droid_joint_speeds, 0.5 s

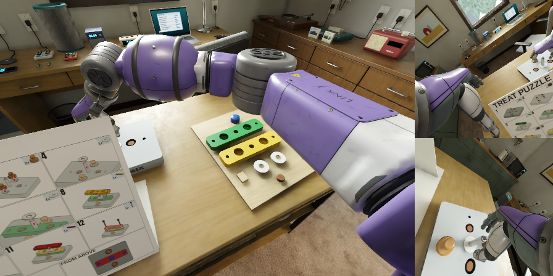R joints 116 16 -86 75 74 -56 3, 627 59 103, 11 -9 -99, 56 83 -2, 52, tips 16 13 124, 24 80 125, 6 81 125, -10 41 63. L joints 143 82 -70 105 89 -95 23, 453 398 348, 0 0 -100, -100 0 0, 96, tips 15 12 123, 21 -106 124, 4 -106 125, -13 -107 122. Torso joints 359. Base. Head -27 45. Camera 178 -37 440, 62 -32 -71, -46 -89 0

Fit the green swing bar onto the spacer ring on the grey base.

[-0.14, -0.09, 0.30, -0.53, 0.62, -0.17, -0.51, 0.46, -0.002, -0.001, 0.000, 0.000, 0.000, 0.000, 0.002, 0.001, 0.000, 0.000, 0.000, 0.002, 0.00, 0.00, 0.00, 0.00, 0.00, 0.00, 0.00, 0.00, 0.000, 0.000, 0.000, 0.000, 0.000, 0.000, 0.000, 0.000, 0.000, 0.000, 0.000, 0.000, 0.000, 0.000, 0.000, 0.000, 0.00, 0.00]
